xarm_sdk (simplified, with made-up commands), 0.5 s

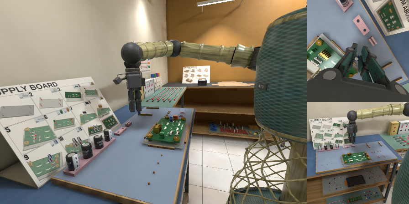R 756 30 126, 2 0 -100, 33 -94 1, 15. Base. Camera 627 648 300, 7 -97 -24, -100 -6 -5
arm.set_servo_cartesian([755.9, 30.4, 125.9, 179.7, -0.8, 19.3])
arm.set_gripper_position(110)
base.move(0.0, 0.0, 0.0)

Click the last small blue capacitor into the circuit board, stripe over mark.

arm.set_servo_cartesian([659.9, 24.7, 129.1, 179.7, 0.1, 79.7])
arm.set_gripper_position(0)
